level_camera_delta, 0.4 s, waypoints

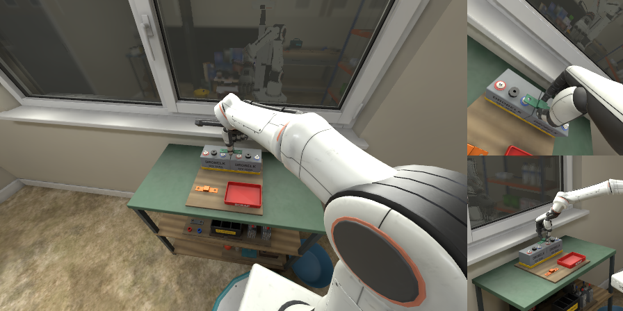R -10 483 560, 0 100 -1, 12 1 99, 7, tips 21 47 177, 23 87 178, 9 64 89, -14 61 80, -31 60 72. Camera 644, 0 69 73, 100 0 0

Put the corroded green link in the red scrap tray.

R542513386500501500493t503518495i502484495m500499501r500500500l501500500
